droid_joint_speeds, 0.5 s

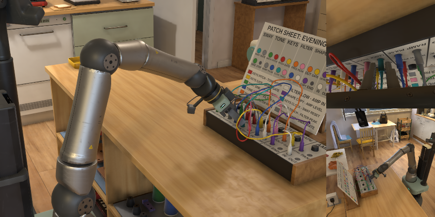R joints -16 11 -4 104 -45 34 67, 626 43 85, 65 -27 -71, 39 92 0, 18. Torso joints 270. Base. Camera -234 -982 677, 45 80 -39, 87 -49 0

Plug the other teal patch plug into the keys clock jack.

[-0.09, -0.36, 0.09, 0.07, 0.12, 0.33, -0.10, 0.71, 0.000, 0.000, 0.000, 0.000]
